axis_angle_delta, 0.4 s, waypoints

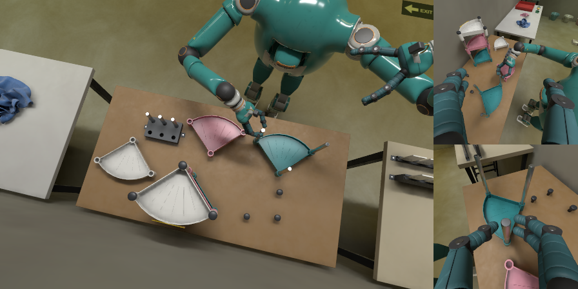R 483 25 215, 12 77 -63, 99 -15 1, 25, tips 0 -21 145, 12 22 147, -12 20 146. L 347 206 578, 41 -70 -58, -86 -51 0, 126, tips 0 75 145, 12 -74 147, -12 -74 147. Base. Camera 817 -18 1208, -19 -10 -98, -41 91 -1

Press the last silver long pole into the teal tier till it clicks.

right position: 1.9 -0.1 2.4; rotation: 0.12 -0.77 0.63 0.1; gripper: 3.0; thumb: 0.0 -0.3 0.0; index: 0.0 0.2 0.0; middle: 0.0 0.3 0.0
left position: 0.0 0.0 0.0
base: 0.0 0.0 0.0
